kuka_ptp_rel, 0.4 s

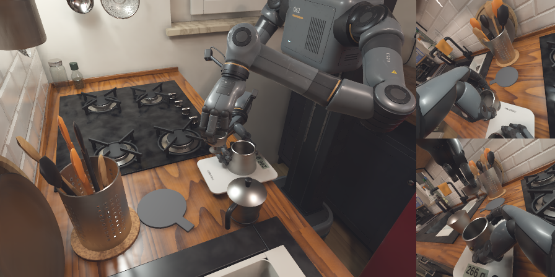R joints 30 11 -49 85 -156 23 -99, 498 253 45, -3 91 -40, 100 3 1, 73, tips 17 2 124, 27 90 125, 6 92 125, -13 40 64. L joints 39 57 -36 115 33 -103 87, 595 276 162, 2 -1 -100, -74 -67 -1, 42, tips 17 -14 124, 26 -72 125, 6 -74 125, -13 -42 57. Torso joints 715. Camera 827 773 536, -32 -75 -58, -92 39 2

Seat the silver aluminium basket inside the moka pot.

R: PTP_REL {A1 3.86, A2 -0.18, A3 -0.87, A4 -4.62, A5 3.14, A6 -2.15, A7 -0.18}
R: GRIP(57.7)
R: SET_thumb({thumb_x 0.8, thumb_y -1.0, thumb_z -0.7})
R: SET_index({index_x 0.1, index_y -0.4, index_z -0.9})
R: SET_ring({ring_x -0.1, ring_y 0.0, ring_z -2.9})
L: PTP_REL {A1 -2.36, A2 6.93, A3 -4.31, A4 13.38, A5 4.22, A6 -5.53, A7 15.15}
L: GRIP(27.2)
